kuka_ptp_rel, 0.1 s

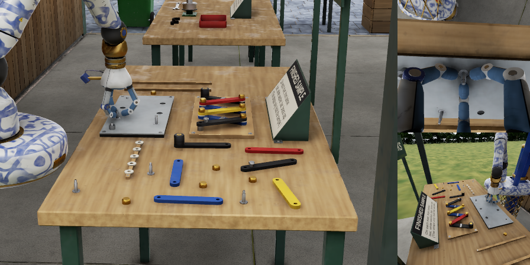R joints -51 30 17 116 -15 36 -1, 234 374 879, 0 0 -100, 20 98 0, 22, tips 0 -19 132, 17 10 132, -16 9 133. Torso joints 537. Base. Camera 1043 -1329 1491, -29 90 -34, 95 31 0

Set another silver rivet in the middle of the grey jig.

PTP_REL {A1 0.68, A2 -1.34, A3 0.52, A4 -0.03, A5 0.66, A6 1.36, A7 -0.75}
GRIP(23.2)
